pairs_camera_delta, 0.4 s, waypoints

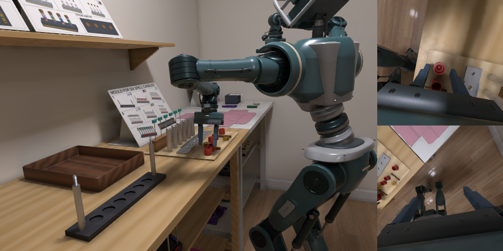R 440 -318 1412, 5 97 23, 80 -18 58, 110. L 76 68 1101, -5 100 -1, -92 -4 40, 49. Base. Camera 377, -5 -97 -23

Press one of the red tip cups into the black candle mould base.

R: position x=+0 y=+0 z=+0 | L: position x=+2 y=+23 z=+4 rotation rx=-0.4 ry=+0.4 rz=-0.2 grip=-9 | base forward=+0 left=+0 turn_left=+0.0
